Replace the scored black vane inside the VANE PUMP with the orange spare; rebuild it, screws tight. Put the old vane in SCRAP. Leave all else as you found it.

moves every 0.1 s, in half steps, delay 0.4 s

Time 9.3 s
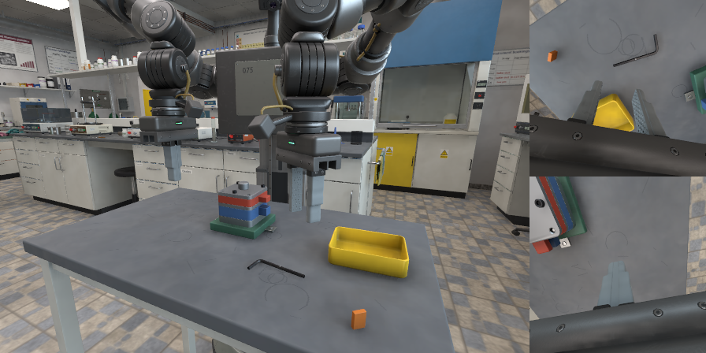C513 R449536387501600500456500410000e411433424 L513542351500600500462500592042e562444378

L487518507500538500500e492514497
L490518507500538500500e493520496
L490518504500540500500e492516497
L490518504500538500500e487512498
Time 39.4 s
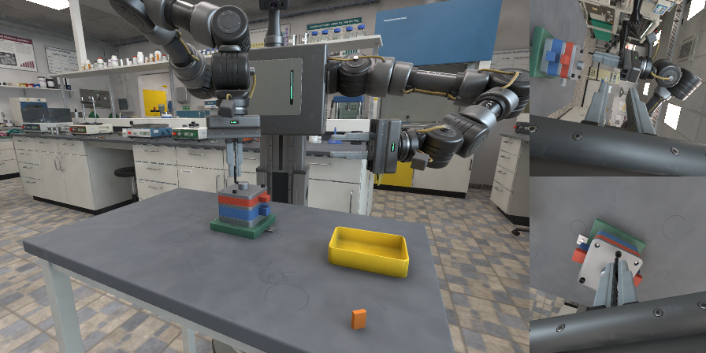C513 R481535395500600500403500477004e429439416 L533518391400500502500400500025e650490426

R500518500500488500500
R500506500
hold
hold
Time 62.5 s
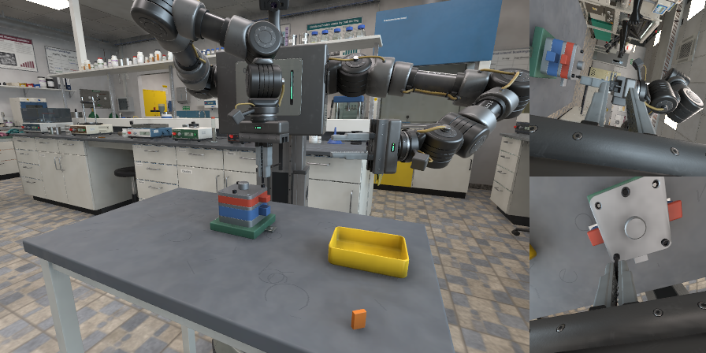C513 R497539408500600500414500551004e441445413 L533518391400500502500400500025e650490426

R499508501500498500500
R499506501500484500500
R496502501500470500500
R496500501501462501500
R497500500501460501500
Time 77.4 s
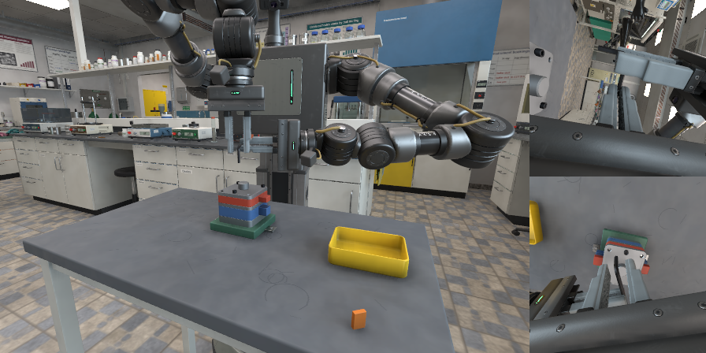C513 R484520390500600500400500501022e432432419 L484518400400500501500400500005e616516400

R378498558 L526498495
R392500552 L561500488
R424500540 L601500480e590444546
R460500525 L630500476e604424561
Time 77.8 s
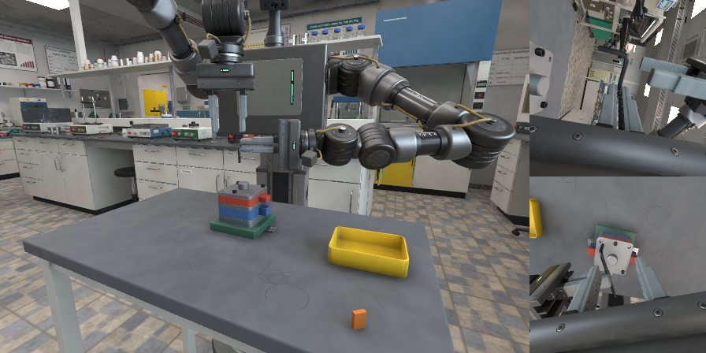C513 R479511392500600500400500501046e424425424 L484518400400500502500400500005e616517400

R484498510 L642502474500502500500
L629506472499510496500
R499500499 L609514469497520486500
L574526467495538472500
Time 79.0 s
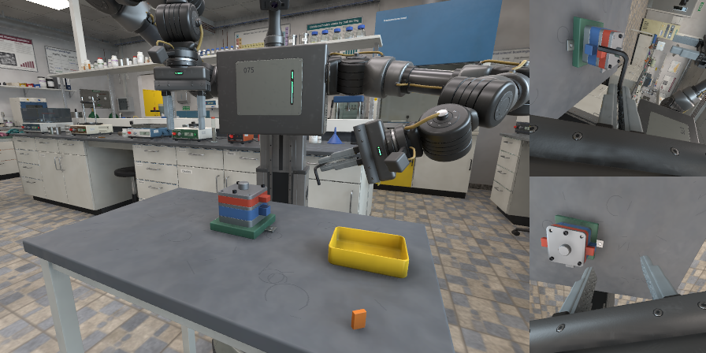C513 R453510405500600500400500501060e400425434 L526529385420537548469407520005e629488398

L464548432429592485500e323424505
L459548429428594498500
L456546429431590509500
L454548436439582515500
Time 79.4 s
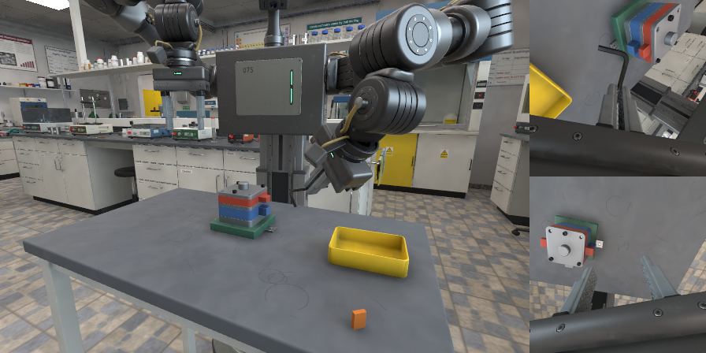C513 R453510405500600500400500501060e400424434 L519539376473574561473433569005e582464375

L461558451455562516500
L472568469472542514500e499538493
L485572484486522508500e506560489
L493562493e504564490
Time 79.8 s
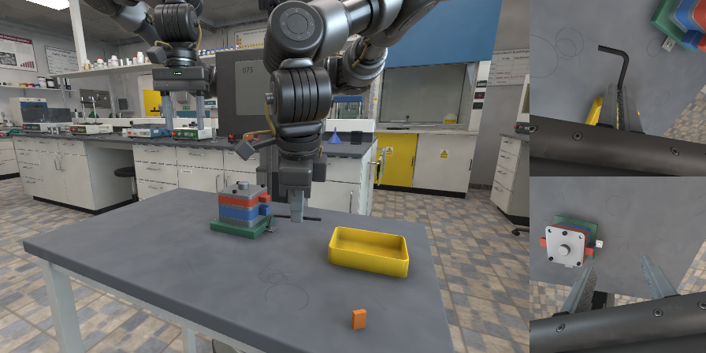C513 R452510405500600500400500501060e400424434 L512548364504595530519470594005e555452377

L497542497
L499522499
L497508503
hold
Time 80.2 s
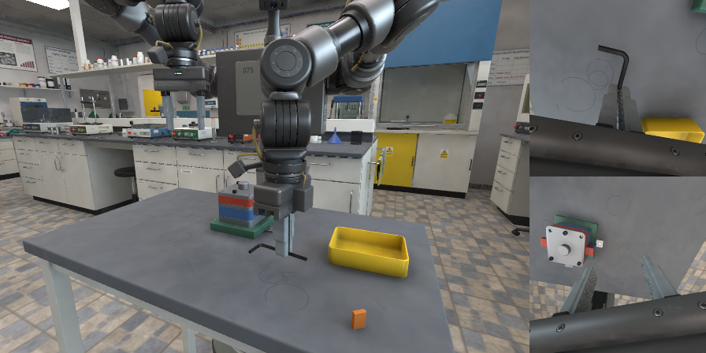C513 R453510405500600500400500501060e400425434 L506562355500600501556499583005e553459376

hold
hold
L500500500500502500516
hold
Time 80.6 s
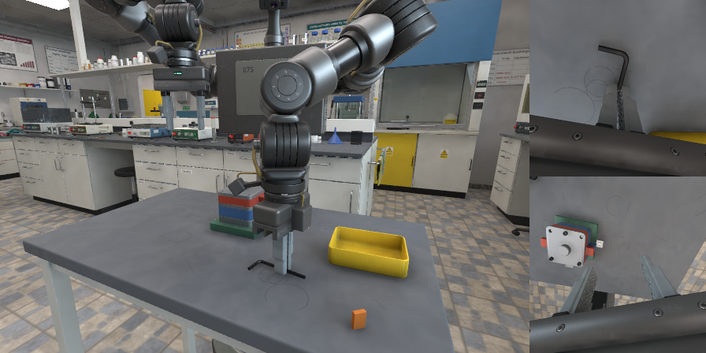C513 R453510405500600500400500501060e400424434 L505568354500600500557500582005e553465375

hold
hold
hold
hold
L500496500
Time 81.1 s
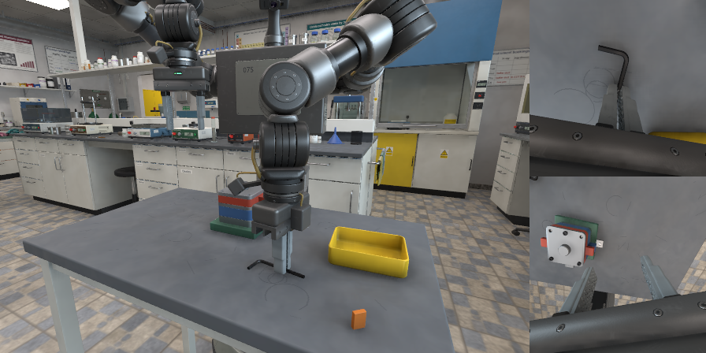C513 R453510405500600500400500501060e400424434 L505568354500600500557500582005e553465375

L500482500
L500462500500500500522
L500434500
L500412500
L501404501
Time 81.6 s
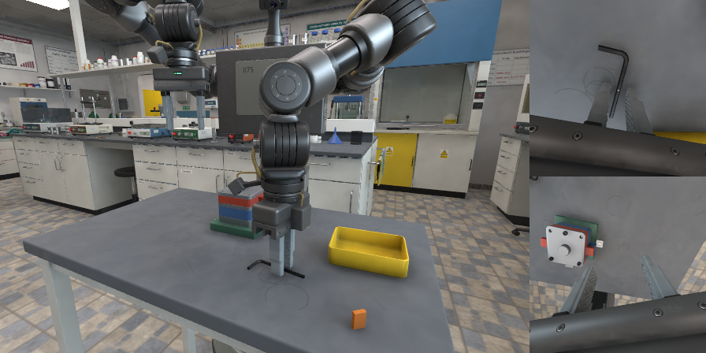C513 R453510405500600500400500501060e400424434 L505568354500600500557500582021e553465375

L501410501
L501432501
L500458500
L500482500
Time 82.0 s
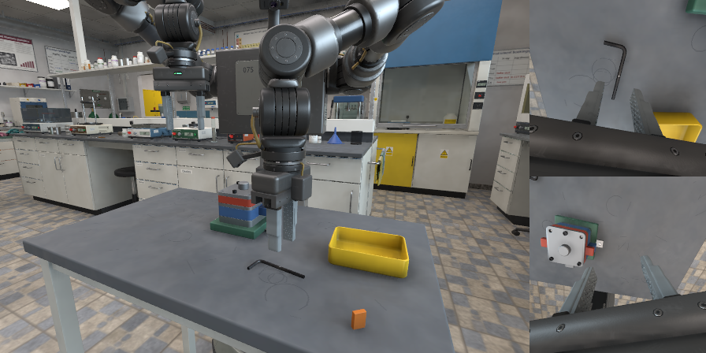C513 R453510405500600500400500501060e400424434 L505556354500600500557500582036e555456376

hold
hold
R506506497500494500460 L504500501500492500500
R511514494500486500460 L510500504500484500500
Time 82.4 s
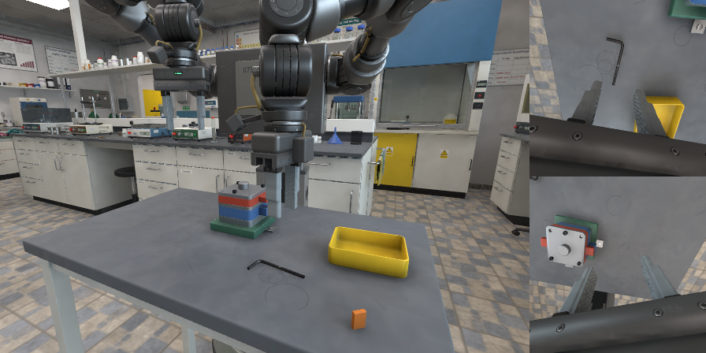C513 R453510405500600500400500501060e400424434 L505541355500600500557500582043e557447378

R519522490500474500460 L518498504500474500500
R524528485500466500460 L525498506500464500500
R530532482500462500461 L527498507500460500500
R530534482500460500500e531512478 L525498509500460500500
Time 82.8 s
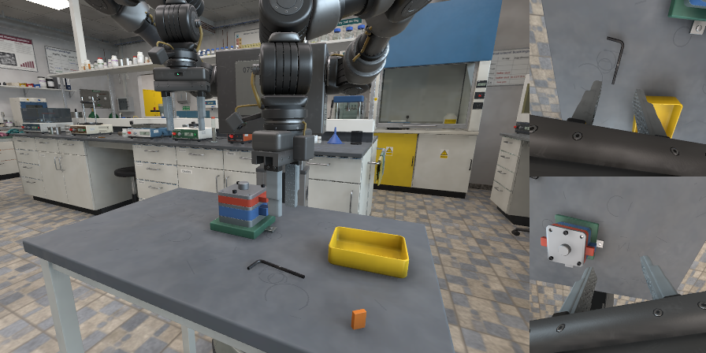C513 R453511405500600500400500498060e401425433 L506541355500600500554500584043e557446378

R529532483500460500500 L525498509500460500500
R527532485497462500500 L525498509500460500500
R529534483499462499500 L525498509500460500500
R529534483500460500500 L527498507500460500500
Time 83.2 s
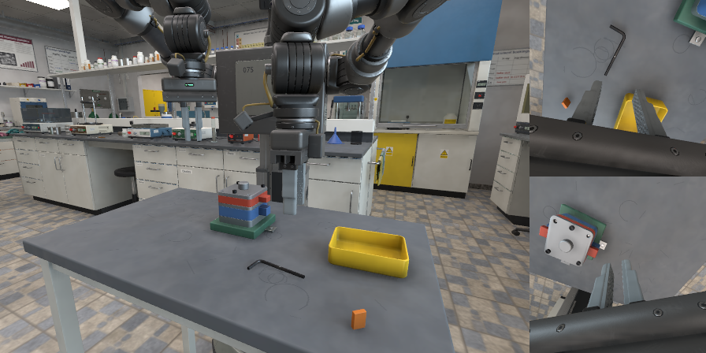C513 R459517401500600501403500474006e405428429 L511540356500600500532500595043e563447377

R529534483500460500500 L527498507500460500500
R529534483500462500500 L528498509500460500500
R529532483500462500500 L525498509500460500500
R529532483499460499500 L525496509500460500500
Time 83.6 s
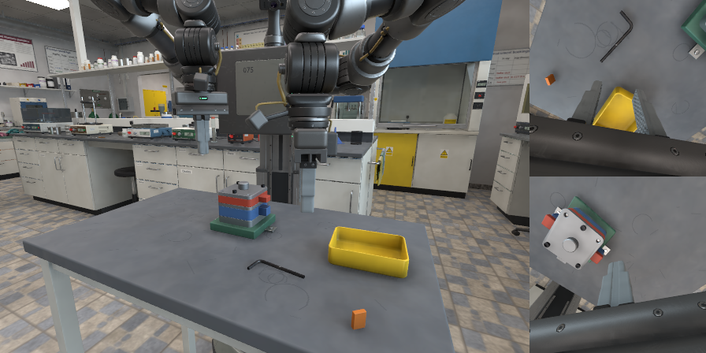C513 R463523399500600500412500452000e412431424 L515540358500600500507500600043e569448377

R527534485499462499500 L527498507500460500500
R526534483500464500500 L527498507500460500500e527496505
R523534486500468500500 L525498509500460500500e524484507
R519536490500474500500 L525496509500460500500e520478509
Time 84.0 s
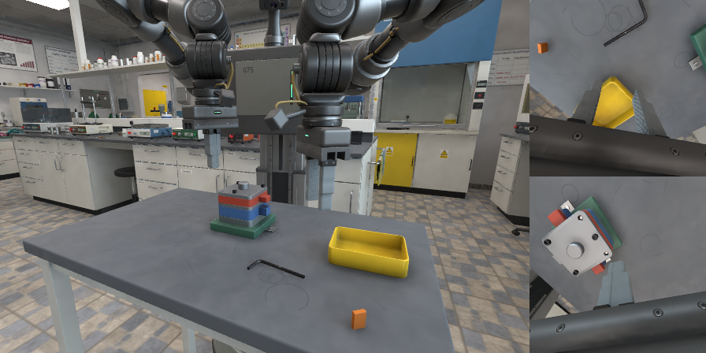C513 R470531394500600501432500426000e419435420 L521540359500600500474500597043e575449377

R510538496499486499500 L525496509500460500500
R504538499 L525498509500460500500
R500522500 L525498509500460500500
R501508501 L525498509500460500500
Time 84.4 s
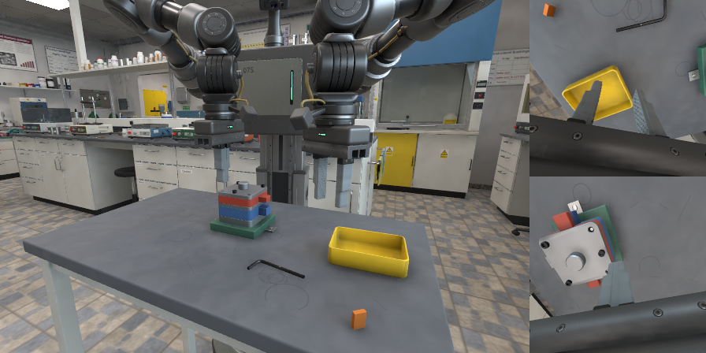C513 R475538391500600501452501412000e426440417 L527539361500600499448500585043e581448378

R508500506499500501500 L527498507500460500500
R515498510 L525498509500462500500
R521498505 L521498507500470500500
R523498497 L515498504500478500500
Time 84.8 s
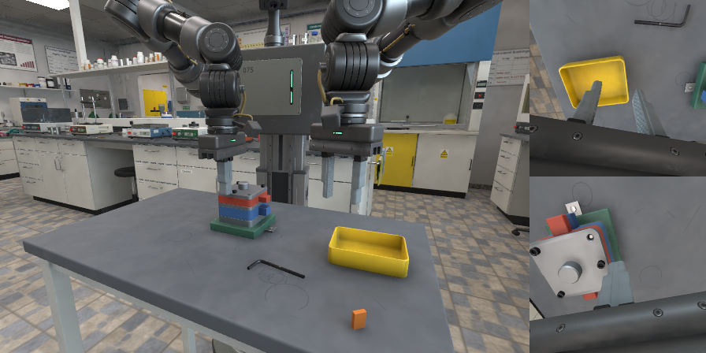C513 R476545391500600500456501410000e427445415 L532539363500600499425500566043e586448379

R520498497
hold
hold
L500498503500500500500
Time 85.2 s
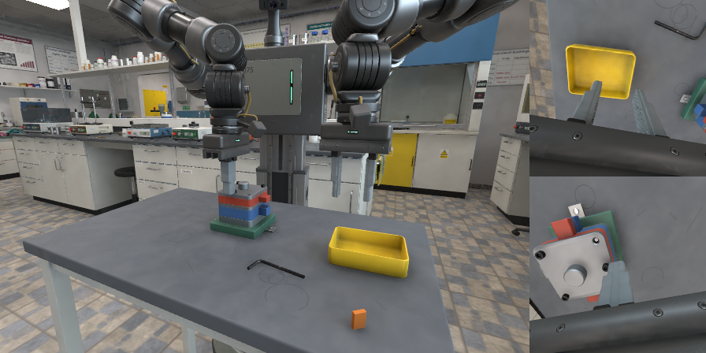C513 R478545391499600499456499410000e430445414 L537539364500600499412500547043e592449380

R507500504
R520500500
R534500495 L501500501
R523500489
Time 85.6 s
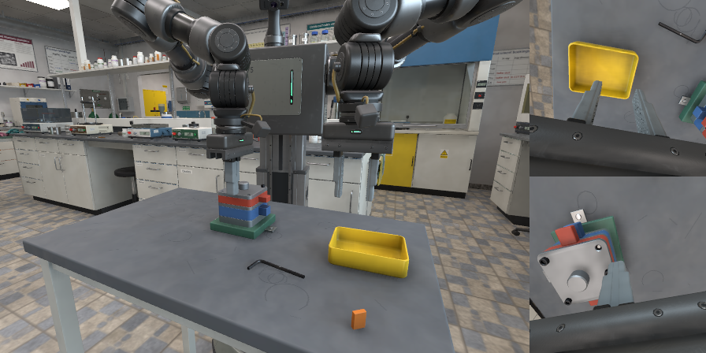C513 R480545391499600499456499410000e431445414 L537538364500600499410500544043e592449380

R493500487
R456498504
R442500523e446486511
R467500526
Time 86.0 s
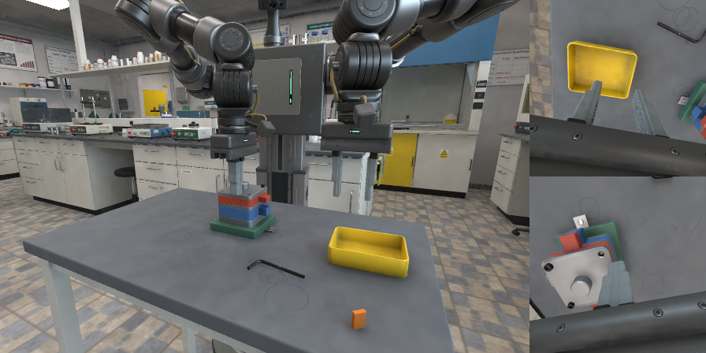C513 R484545390500600500456499410000e434445414 L537538364500600499410500544043e592449380

R504498516
R527498505
R531500495
R543500489
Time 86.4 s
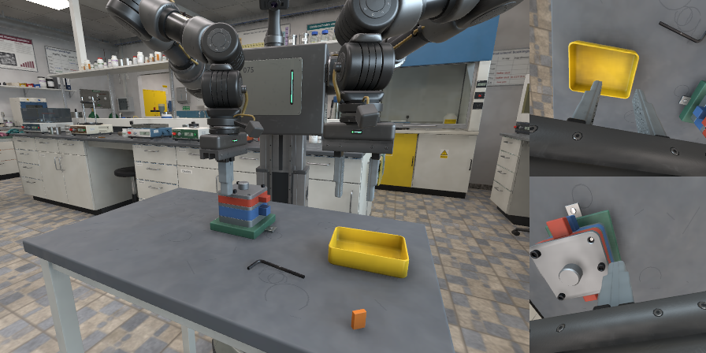C513 R475545391500600500456500410000e428444414 L537538364500600499410500544043e593449380

R550500488
R527500485
R496502487
R456500504
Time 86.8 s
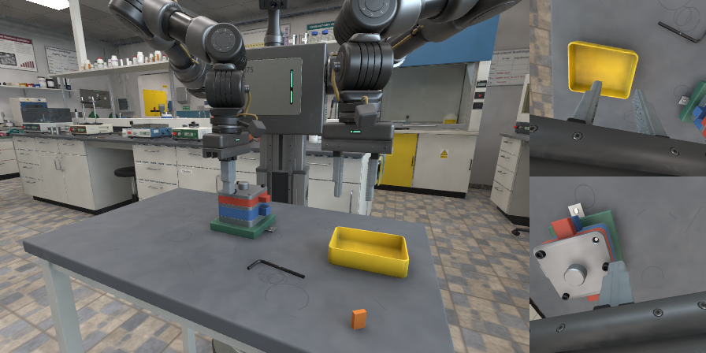C513 R479544391499600499456499410000e430444414 L537539364500600499410500544043e592449380

R442500523
R466500525
R504500516
R527498505
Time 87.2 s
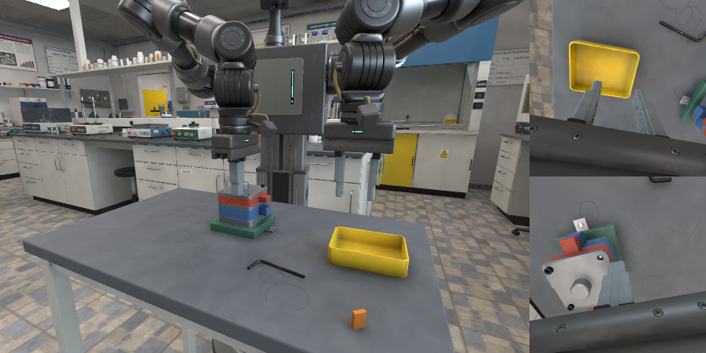C513 R482544388499600500456500410000e434445414 L538538365500600499410500544043e592449380

R531498495
R543498486
R550500488
R526500486
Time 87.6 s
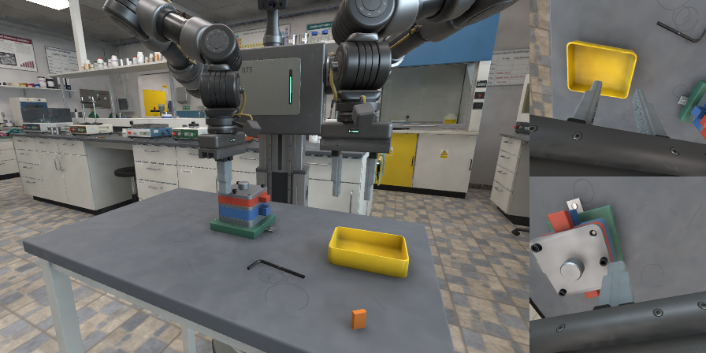C513 R477544393500600500456500410000e428444415 L537538365500600499410501544043e592449380

R494500489
R456498501
R442500520
R467500526
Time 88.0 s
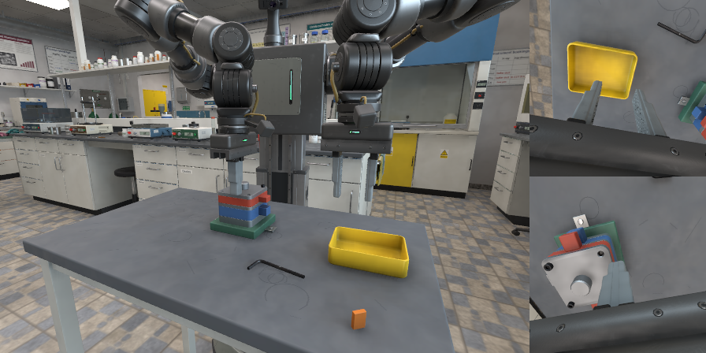C513 R483544390500600500456500410000e434445414 L537538364500600499410500544043e592449380

R505500517
R527498505
R530500493
R544500488
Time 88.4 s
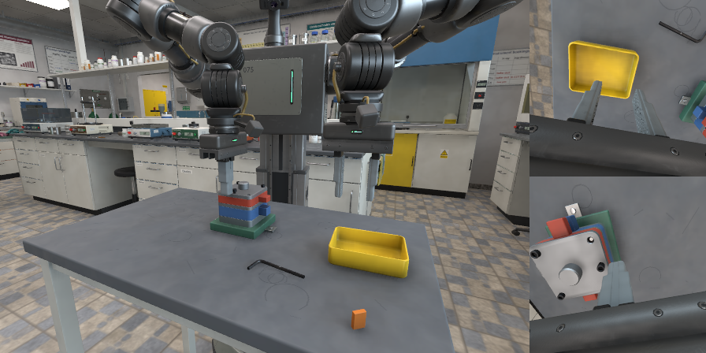C513 R475544391500600500456500410000e428445414 L537538364500600499410500544043e593449380

R551500487e545502495
R528500486
R494500489
R456498504
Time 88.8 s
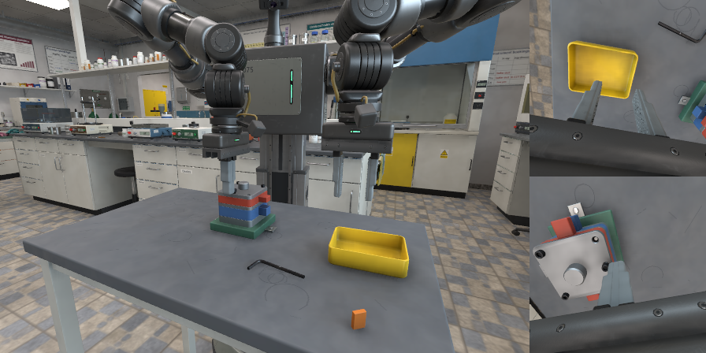C513 R479544391499600500456499410000e429445414 L537538364500600499410500544043e592449380

R442500520
R467500524
R505500517
R527500505
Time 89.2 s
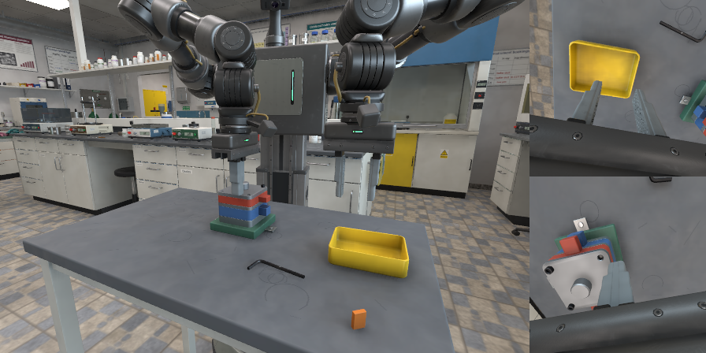C513 R482544389499600500456500410000e434445414 L538538364500600499410500544043e593449380

R531500495
R543500486
R550500488
R523500486
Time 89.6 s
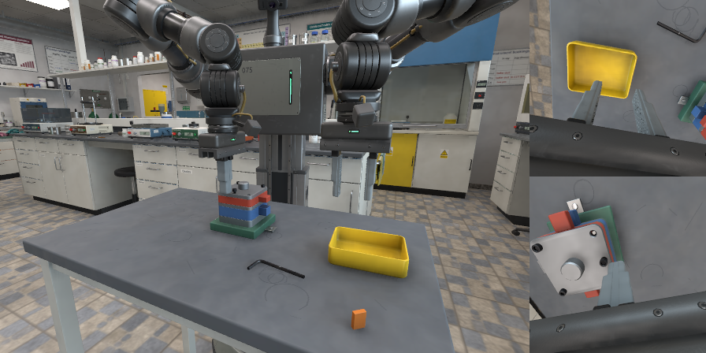C513 R477544393500600500456500410000e428444415 L537538364500600499410501544043e592449380

R487500487
R453500504
R443500522
R469500525
